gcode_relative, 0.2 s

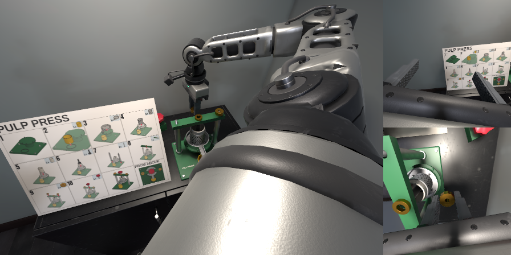R 325 -461 165, 0 0 -100, 84 -54 1, 29. L 425 150 423, 69 -61 -39, -72 -63 -30, 110. Base. Head -57 47. Camera 83 -67 556, 37 -57 -73, -84 -54 0

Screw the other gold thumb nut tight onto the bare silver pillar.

T1 G91 G1 X-5.0 Y17.8 Z38.7 A-0.1 B-0.1 C7.8 S23.1
